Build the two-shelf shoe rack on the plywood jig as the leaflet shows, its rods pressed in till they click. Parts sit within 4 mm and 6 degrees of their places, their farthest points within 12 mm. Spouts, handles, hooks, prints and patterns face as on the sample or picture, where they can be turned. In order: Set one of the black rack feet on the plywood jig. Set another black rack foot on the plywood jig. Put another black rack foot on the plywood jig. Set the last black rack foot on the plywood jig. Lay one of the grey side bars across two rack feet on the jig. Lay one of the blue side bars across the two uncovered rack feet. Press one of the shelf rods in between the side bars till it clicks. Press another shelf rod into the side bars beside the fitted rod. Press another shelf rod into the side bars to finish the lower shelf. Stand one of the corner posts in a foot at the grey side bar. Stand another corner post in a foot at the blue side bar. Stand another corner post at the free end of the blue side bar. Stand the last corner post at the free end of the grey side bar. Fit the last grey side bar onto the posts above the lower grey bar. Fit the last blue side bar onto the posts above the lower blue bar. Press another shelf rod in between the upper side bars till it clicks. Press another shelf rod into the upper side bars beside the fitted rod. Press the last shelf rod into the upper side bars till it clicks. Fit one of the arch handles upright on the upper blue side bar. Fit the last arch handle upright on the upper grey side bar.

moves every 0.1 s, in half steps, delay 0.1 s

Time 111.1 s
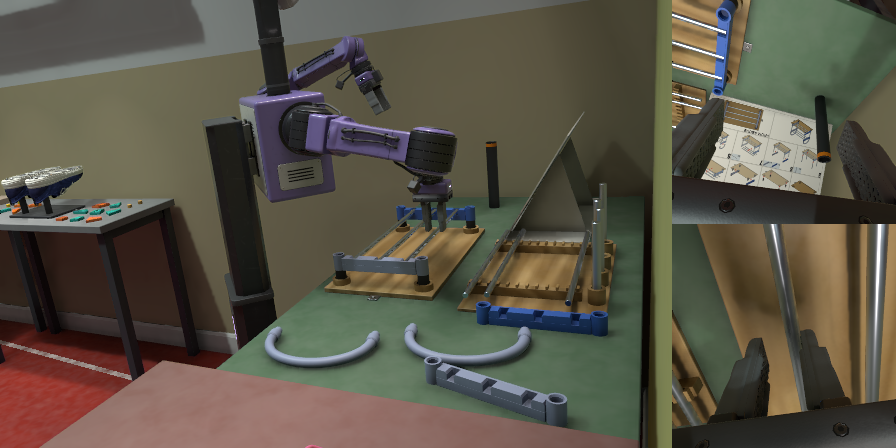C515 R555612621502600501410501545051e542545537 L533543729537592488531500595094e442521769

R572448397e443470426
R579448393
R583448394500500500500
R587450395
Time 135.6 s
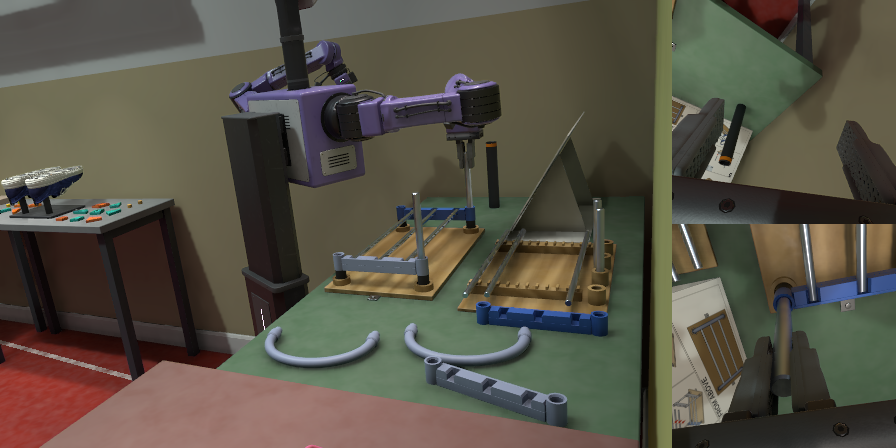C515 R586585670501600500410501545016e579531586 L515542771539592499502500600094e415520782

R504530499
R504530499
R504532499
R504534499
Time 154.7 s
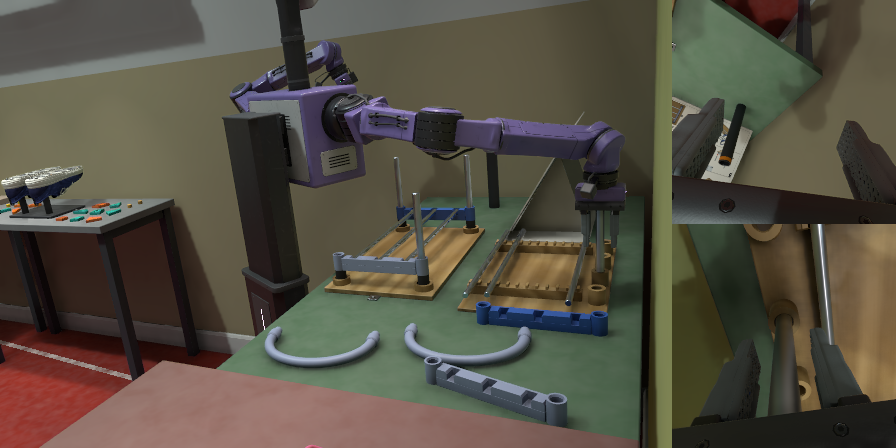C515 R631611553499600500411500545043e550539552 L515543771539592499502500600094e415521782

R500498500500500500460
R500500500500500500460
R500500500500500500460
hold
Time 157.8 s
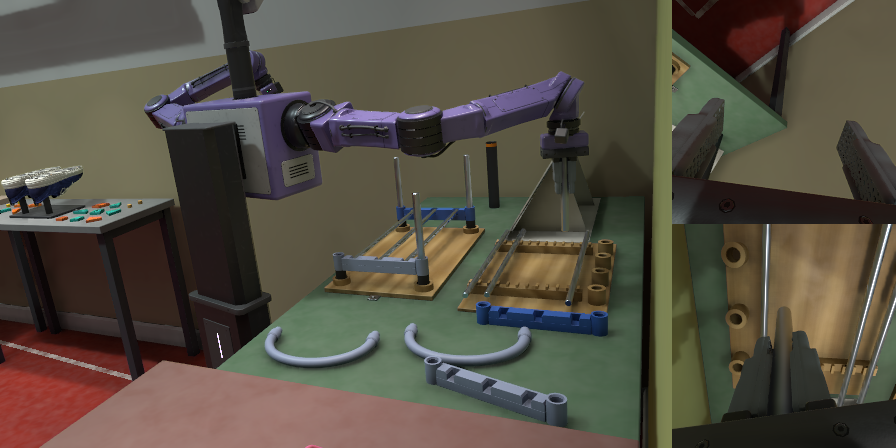C515 R620585575500600500402500519016e541538551 L448542753538592510475500597094e350521737

R505502504 L508504508 B491497504
R505504504 L512504509 B491498486
B481498470
R496500491 B469499455
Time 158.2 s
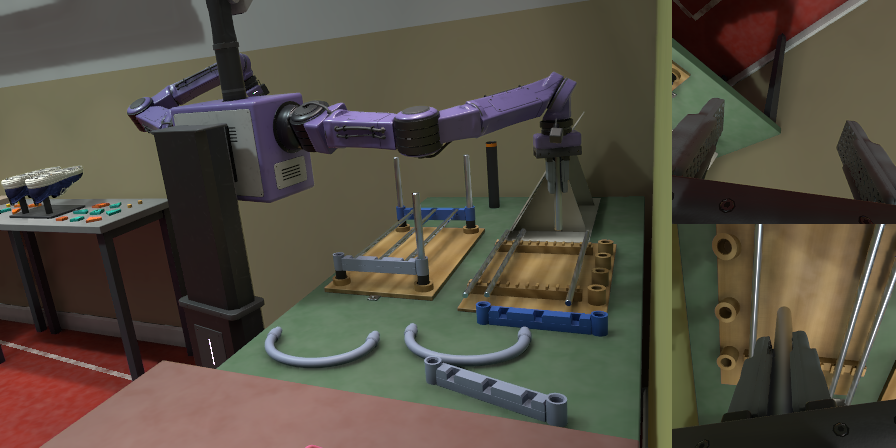C515 R618585576500600499401500516016e538538548 L441543750537592511472500596094e343521730

R488494482 L490490483 B459500440
R488494482 L490492485 B452501429
R496496493502502499500 B448502424
L503502503 B448502422
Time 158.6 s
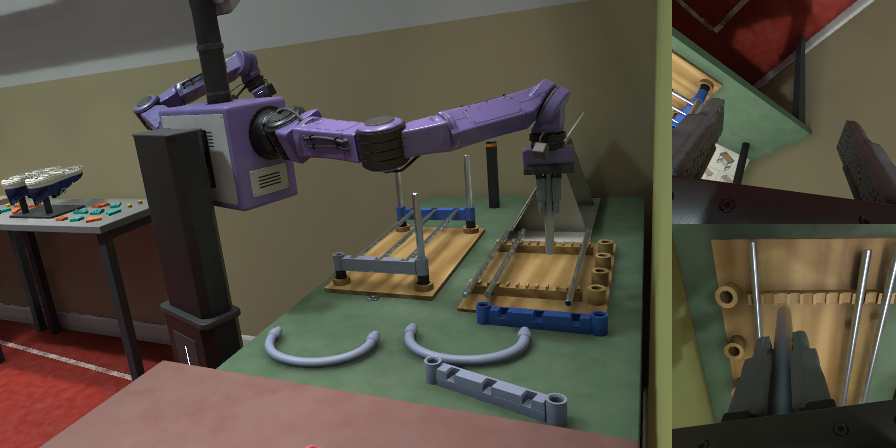C515 R597586535499600500405500530016e515538521 L448542733538592505486500599094e348520729

B450503424
R499498504 L501502504 B454502431
B461502441
L497500503 B471501455
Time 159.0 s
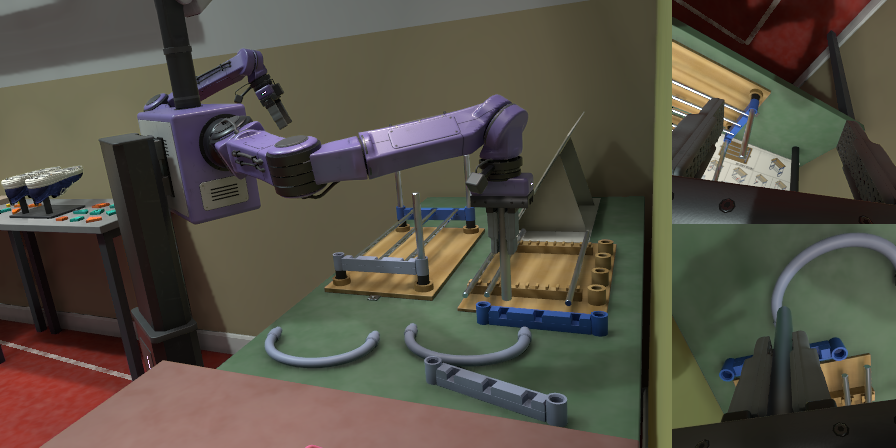C515 R556586482500600501414500552016e469538484 L456542708539592497509500600094e358520727

R504500507 B482501470
R509500511498498501500
R511502511 L506504510
L504504507
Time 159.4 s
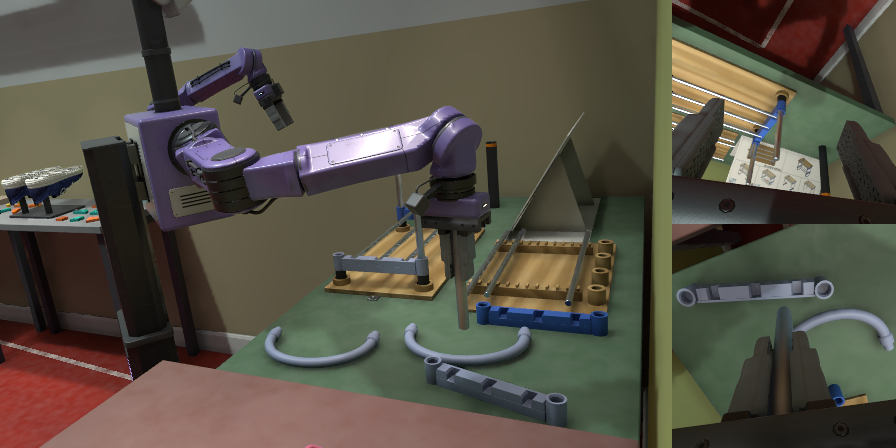C515 R541585468500600500418500558016e459538478 L458542701539592494516500599094e361520726

hold
hold
hold
hold
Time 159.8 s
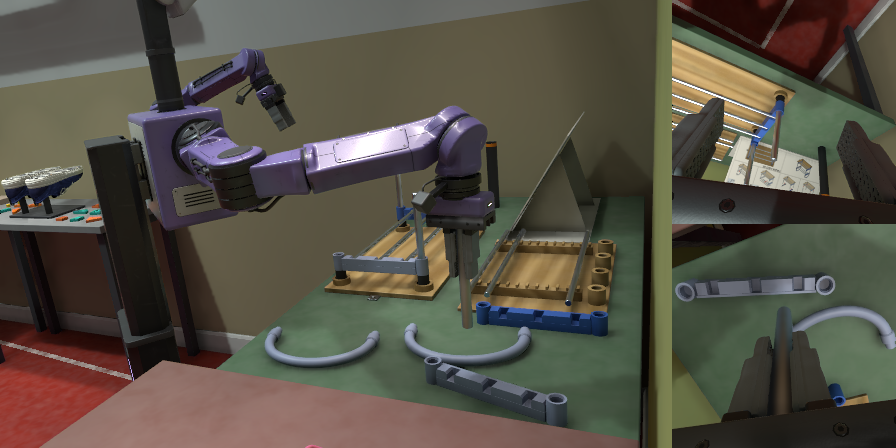C515 R542586469500600500418500557016e460538479 L457543702538592494516500599094e360521726

hold
hold
R500498500
hold
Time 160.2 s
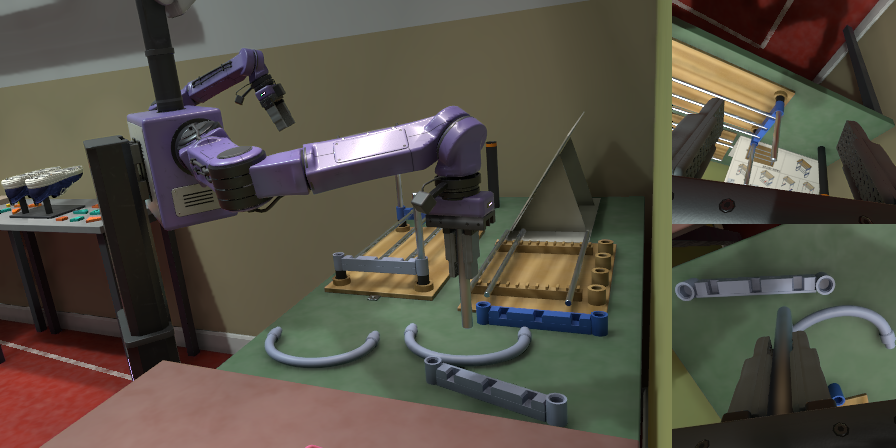C515 R543586469500600500418500557016e460538479 L458543702538592494516500599094e360521726

hold
hold
R491492525
R481486553499498502500
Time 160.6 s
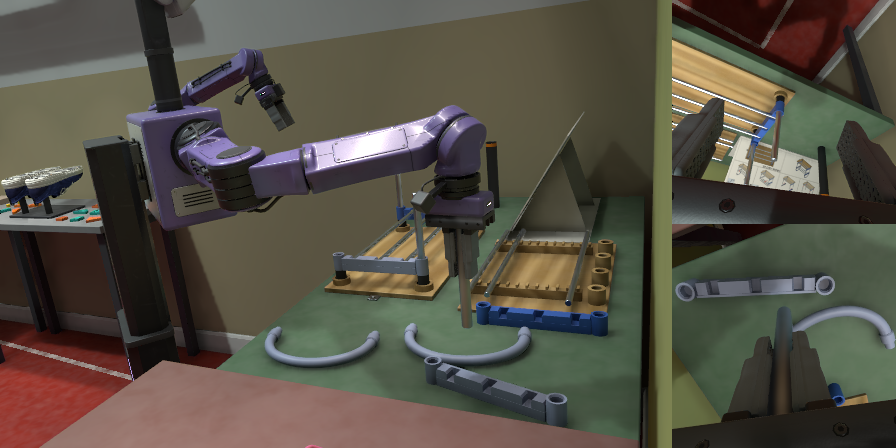C515 R543586469500600500418500557016e460538479 L457543702538592494516500599094e360521726

R469478585497496503500
R460474607
R457472621499496504500
R455472627499496504500
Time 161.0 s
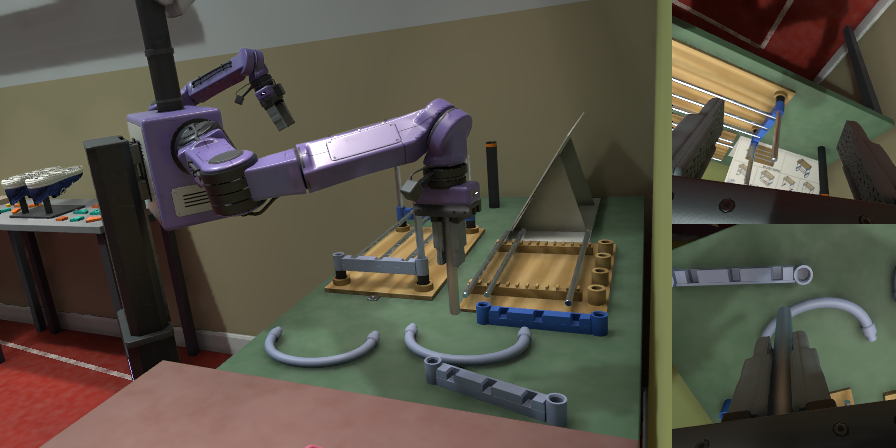C515 R538582483499600498417500555016e455539477 L457543702538592494516500599094e360521726

R453474626499496504500
R451478627499496504500
R449480627
R448482629501498504500
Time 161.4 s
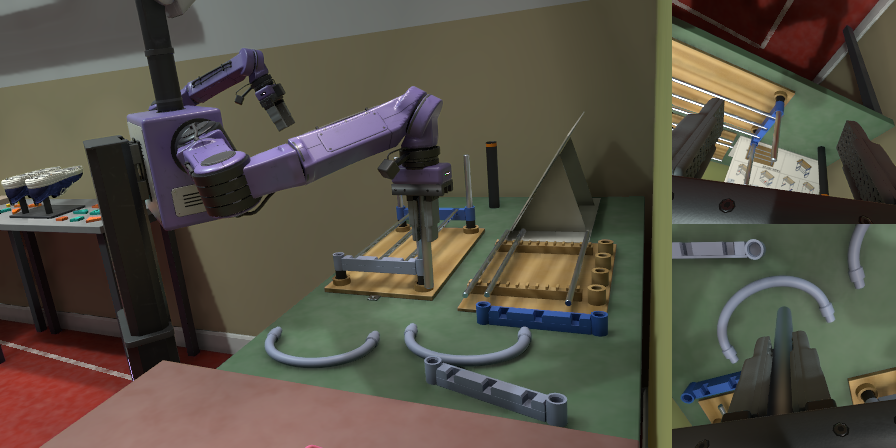C515 R530578504498600497416500554016e454539477 L457543702538592494516500599094e360521726

R448482629501498504500
R446486628501496504500
R444488628
R444492628
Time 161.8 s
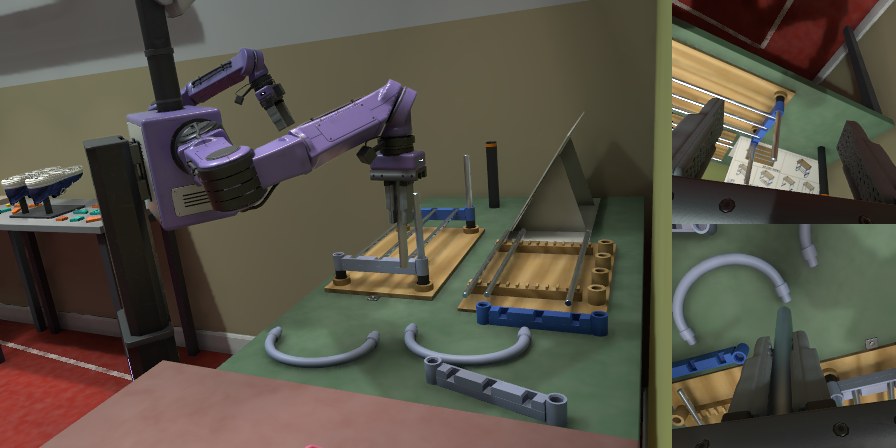C515 R523575523496600497415499553016e457537478 L457543702538592494516500599094e360521726

R442494627502498501500
R442496627
R440496629502496499500
R440498627
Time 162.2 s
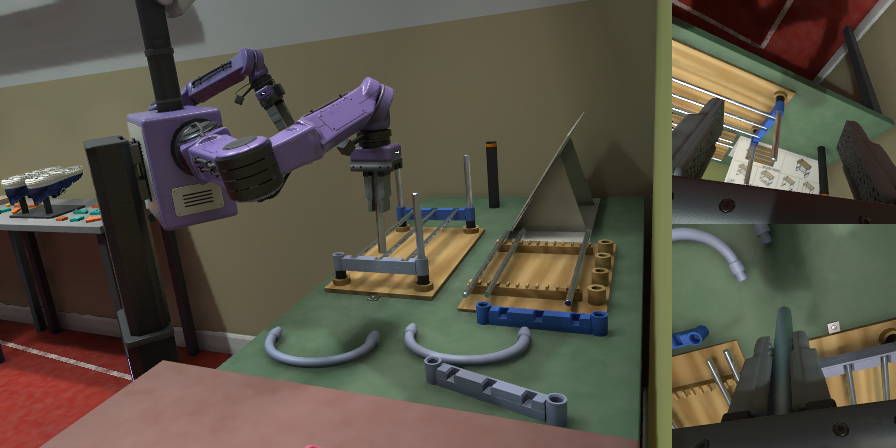C515 R514574544496600497414499551016e464534481 L457543702538592494516500599094e360521726

R440500627502496499500
R440502627
R439504626502496499500
R439504626504496499500
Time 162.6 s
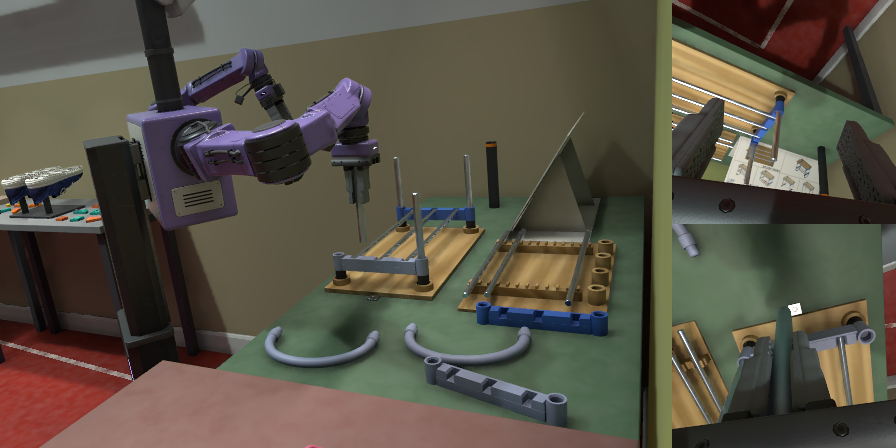C515 R504574565498600497413499550016e476530488 L457543702538592494516500599094e360521726

R439506624505496497500e579470592
R440508620505496497500e574476599
R446508606504494499500
R456508583504492499500
